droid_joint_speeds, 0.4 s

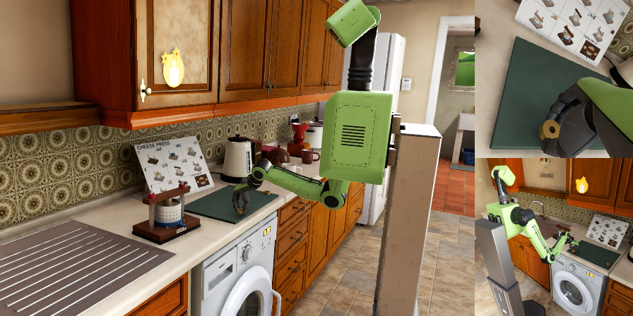R joints 4 22 105 -79 38, 495 -327 40, 0 0 -100, 83 -56 0, 24, tips 15 28 124, 24 68 125, 6 67 125, -10 41 57. Torso joints 922. Base. Camera -39 1105 605, 36 -91 -22, -93 -37 4

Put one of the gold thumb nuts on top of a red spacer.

[0.31, -0.28, 0.13, -0.31, -0.49, 0.91, 0.000, 0.000, 0.000, 0.000, 0.000, 0.000, 0.000, 0.000, 0.000, 0.000, 0.003, -0.003, 0.000, 0.000, 0.000, 0.000]
